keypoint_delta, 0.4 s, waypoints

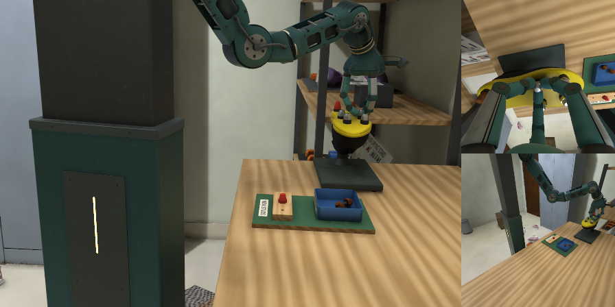R 335 201 1214, 4 100 2, -71 4 -70, 11, tips 0 -15 152, 11 7 152, -12 7 152. Base. Camera 1207, 0 25 97, 100 -1 0

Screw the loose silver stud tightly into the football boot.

R500499500496500491507500514t500511495i488493493m512493493 B500500500
